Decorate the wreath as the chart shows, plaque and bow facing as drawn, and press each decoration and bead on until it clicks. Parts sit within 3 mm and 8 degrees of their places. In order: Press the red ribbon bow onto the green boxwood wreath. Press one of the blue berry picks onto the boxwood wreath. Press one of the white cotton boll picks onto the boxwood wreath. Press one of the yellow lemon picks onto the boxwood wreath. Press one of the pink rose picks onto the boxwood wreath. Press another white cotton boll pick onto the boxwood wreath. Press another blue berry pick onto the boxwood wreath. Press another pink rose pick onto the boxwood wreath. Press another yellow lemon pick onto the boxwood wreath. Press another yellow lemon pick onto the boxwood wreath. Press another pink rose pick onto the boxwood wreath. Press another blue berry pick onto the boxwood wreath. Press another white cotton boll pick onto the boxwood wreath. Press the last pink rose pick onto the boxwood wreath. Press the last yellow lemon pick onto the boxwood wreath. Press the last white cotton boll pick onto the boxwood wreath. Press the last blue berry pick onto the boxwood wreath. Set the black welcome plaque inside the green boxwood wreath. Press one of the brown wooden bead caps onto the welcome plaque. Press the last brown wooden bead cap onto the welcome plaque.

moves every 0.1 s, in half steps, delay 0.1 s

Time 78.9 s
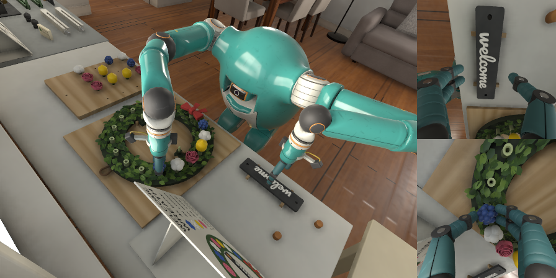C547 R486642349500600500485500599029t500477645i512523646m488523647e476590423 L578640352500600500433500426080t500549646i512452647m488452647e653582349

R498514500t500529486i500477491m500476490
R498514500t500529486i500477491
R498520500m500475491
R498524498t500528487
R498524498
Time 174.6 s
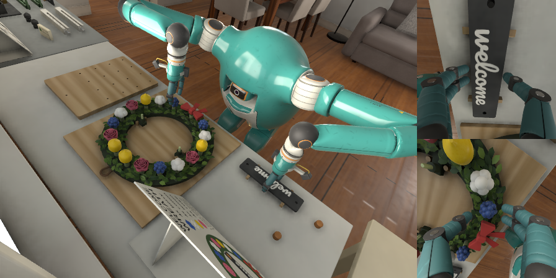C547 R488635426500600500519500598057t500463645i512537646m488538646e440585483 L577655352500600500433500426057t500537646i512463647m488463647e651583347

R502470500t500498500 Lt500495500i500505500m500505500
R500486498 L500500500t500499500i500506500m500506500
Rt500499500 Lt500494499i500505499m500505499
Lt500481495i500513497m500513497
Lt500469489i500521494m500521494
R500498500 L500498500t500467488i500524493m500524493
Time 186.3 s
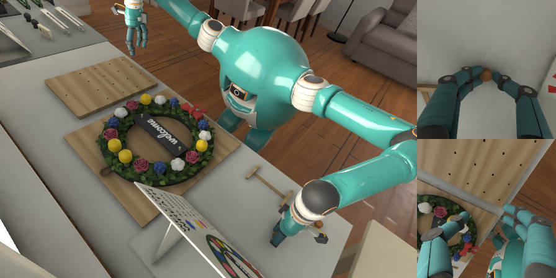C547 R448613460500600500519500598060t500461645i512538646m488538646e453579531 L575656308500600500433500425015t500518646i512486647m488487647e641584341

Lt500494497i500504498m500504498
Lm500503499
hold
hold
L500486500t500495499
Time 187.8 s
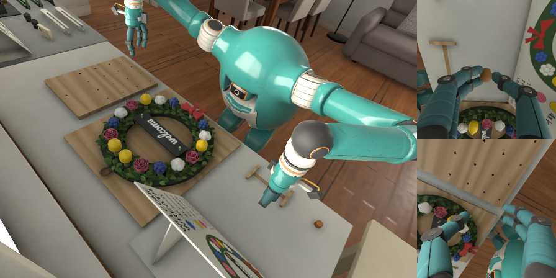C547 R448613460500600500519500598060t500461645i512538646m488538646e453579531 L554626325500600500433500426014t500517645i512486646m488487646e628576337

L417498566e429482487
L415500568e423482490
L415502568e416480496
L415502566
L417500566
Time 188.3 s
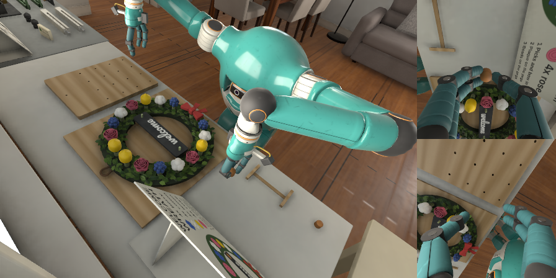C547 R448613460500600500519500598060t500461645i512538646m488538646e453579531 L531626344501600500433501426014t500517645i512486646m488487646e605571335

L417500568500500502500
L417500568
L415500566
L417502566e412488529
L424504563
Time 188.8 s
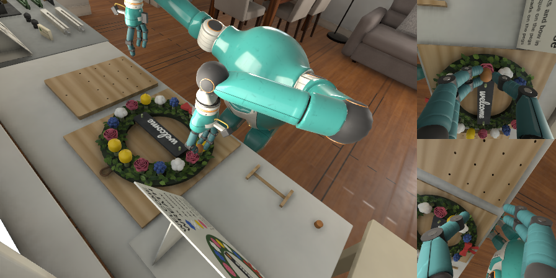C547 R448613460500600500519500598060t500461645i512538646m488538646e453579531 L508626363501600500433500426014t500517645i512486646m488487646e579569340

L433508554
L453512537
L473512521
L489508509
hold
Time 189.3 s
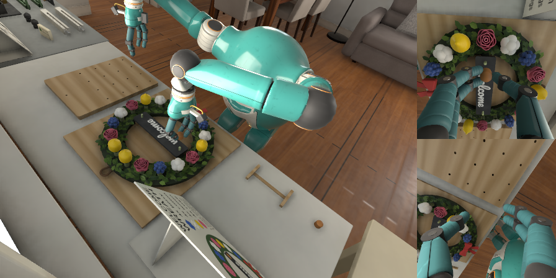C547 R448613460500600500519500598060t500461645i512538646m488538646e453579531 L497628372500600500433500426014t500517645i512486646m488487646e567569346

L500500500
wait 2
L502512500
L504526500
L504538499
L504542499
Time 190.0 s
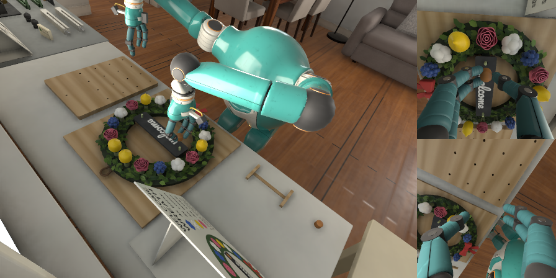C547 R448613460500600500519500598060t500461645i512538646m488538646e453579531 L497632372500600500433500426014t500517645i512486646m488487646e567572344

L504536500
L502528500
L500520500
L500514500
L500510500
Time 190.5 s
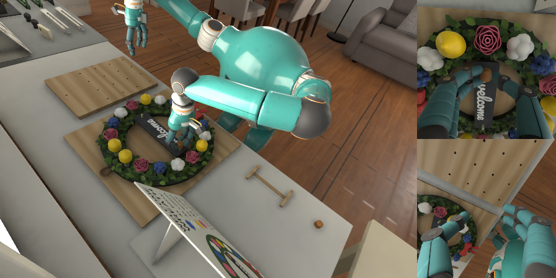C547 R448613460500600500519500598060t500461645i512538646m488538646e453579531 L498640372500600500433500425014t500517645i512486646m488487646e566575343

L500508500
hold
L500502500
hold
hold
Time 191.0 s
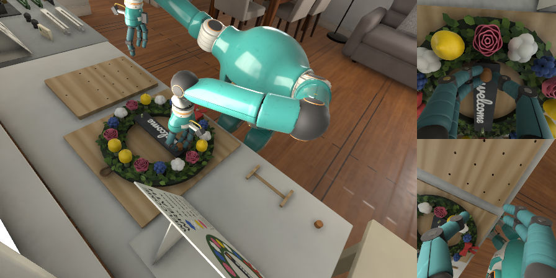C547 R448613460500600500519500598060t500461645i512538646m488538646e453579531 L498642372500600500433500425014t500517645i512486646m488487646e566576343

L500502500t500492497i500505499m500505499
L500504500t500483492i500512496m500512496
L500508500t500474485i500520491m500520491
L500510500t500472484i500523489m500522489
L500512500i500524489m500523489
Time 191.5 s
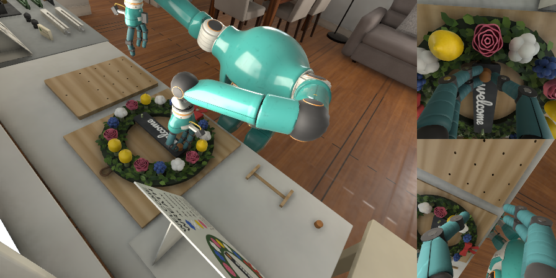C547 R448613460500600500519500598060t500461645i512538646m488538646e453579531 L497643372500600500433500425010t500514644i512486646m488488646e566576343

L500514502
L500516502
L500516500
L500516500
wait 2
L500506500t500486494i500512496m500511496
L500498500t500501500i500501500m500501500
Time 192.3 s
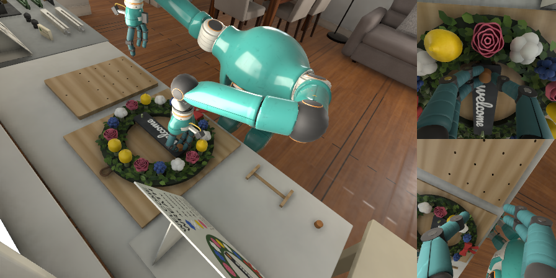C547 R448613460500600500519500598060t500461645i512538646m488538646e453579531 L497644372500600500433500425009t500514643i512487646m488489646e566577343

L500496500t500501500i500499500m500499500
L500496500t500502500i500498500m500498500e504488502
L500494500t500502499i500497499m500497499e500490504
L500486500
L500476500t500502500i500498500
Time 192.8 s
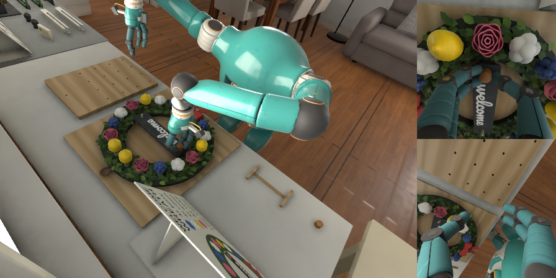C547 R448613460500600500519500598060t500461645i512538646m488538646e453579531 L498643372500600500433500426016t500518644i512484646m488485646e566575343

L500472500t500501500i500497500m500497500
L500482500t500500501i500497500m500496500
Lt500501502m500496501
Lt500502502i500498501
hold
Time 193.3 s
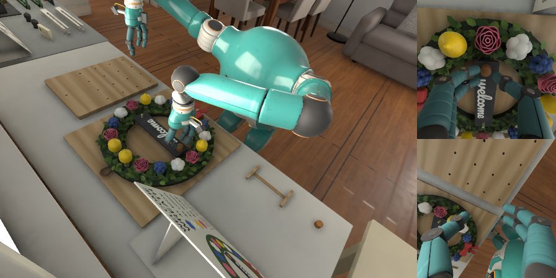C547 R448613460500600500519500598060t500461645i512538646m488538646e453579531 L498638372500600500433500426023t500521645i512480647m488480646e567573344

Lt500497500i500503500m500503500
Lt500495500i500505500m500505500
Li500505500
Lt500496500i500505500m500505500
Lt500495500i500505500m500505500
Li500505500m500505500
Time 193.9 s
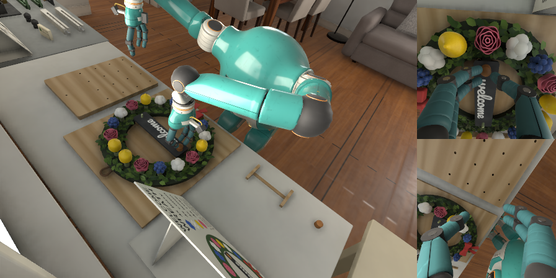C547 R448613460500600500519500598060t500461645i512538646m488538646e453579531 L498638372500600500433500425010t500514645i512486647m488487647e567573344

Lt500495500i500505500m500505500
Lt500495500i500505500m500505500
Lt500495500i500505500m500505500
Lt500495500i500505500m500505500
Lt500493497i500506498m500506498
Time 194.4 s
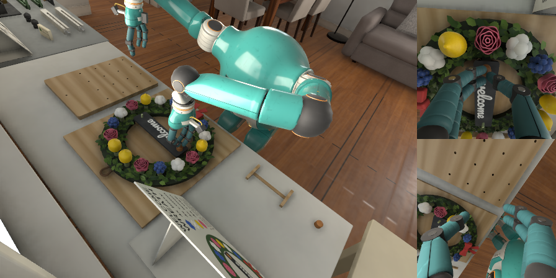C547 R448613460500600500519500598060t500461645i512538646m488538646e453579531 L498638372500600500433500426000t500507645i512493647m488494647e567573344

Lt500484491i500514493m500513493
Lt500475484i500521489m500520489
Lt500481489i500516492m500516492
Lt500489494i500510496m500510496
Lt500496498i500504498m500504499
L500504500t500502501i500499501m500499501
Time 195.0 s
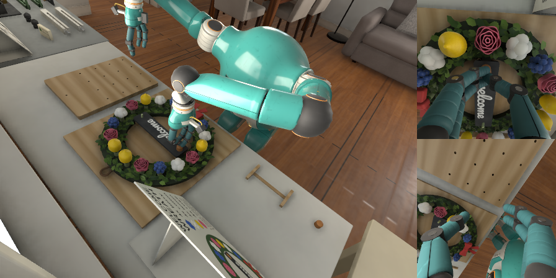C547 R448613460500600500519500598060t500461645i512538646m488538646e453579531 L498638372500600500433500426000t500502643i512498646m488497646e567573344

L500508500t500502500i500499500m500499500
L500512500t500501500i500499500m500499500
L500514500
L500518500t500497499i500501500m500502499
L500520500
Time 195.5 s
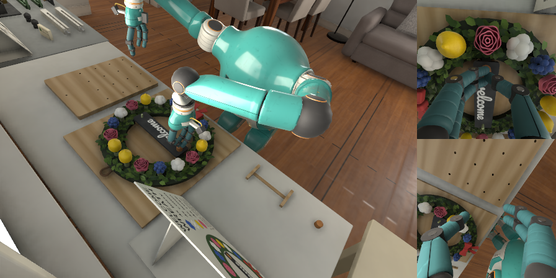C547 R448613460500600500519500598060t500461645i512538646m488538646e453579531 L498640372500600500433499425000t500504644i512497645m488496646e567574344

L500522500
L500524500i500502500
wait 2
L500510500t500499500i500500501m500500499
L500498500t500509501i500490501m500490501
L498494500t500520502i500482501m500482501
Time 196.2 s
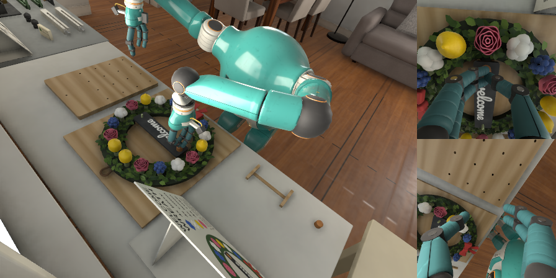C547 R448613460500600500519500598060t500461645i512538646m488538646e453579531 L498639372500600500433500425000t500504644i512497645m488496645e567574344

L500492500t500522502i500482501m500478502
L500484500t500516501i500483501m500484501
L502472498t500508500m500491500
L517456492i500494500
L538446483
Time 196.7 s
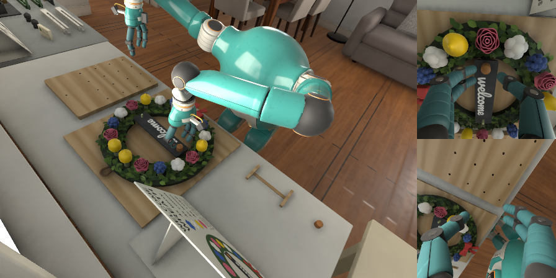C547 R448613460500600500519500598060t500461645i512538646m488538646e453579531 L499633371500600500433500425038t500528646i512473647m488473647e569571343

L566460470
L588478460e590486473
L596490455e602494472
L598496454e604502477
L596500453
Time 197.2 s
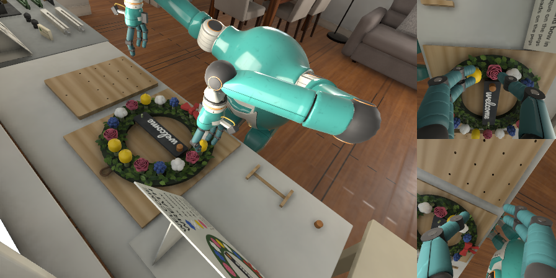C547 R448613460500600500519500598060t500461645i512538646m488538646e453579531 L522626360499600500433499426039t500529646i512473647m488473647e594569337

L596500455
L598500456
L598500454
L598500454
L596500455
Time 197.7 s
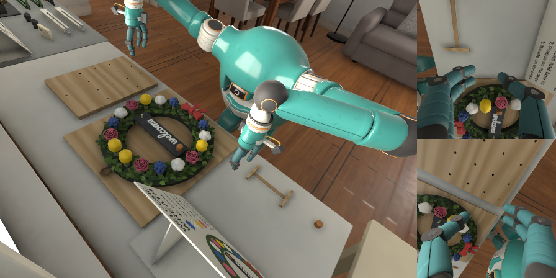C547 R448613460500600500519500598060t500461645i512538646m488538646e453579531 L549627348499600500433499426039t500529646i512473647m488473647e623574337

L596500455
L596500455
L598500456
L596500455
L596500453
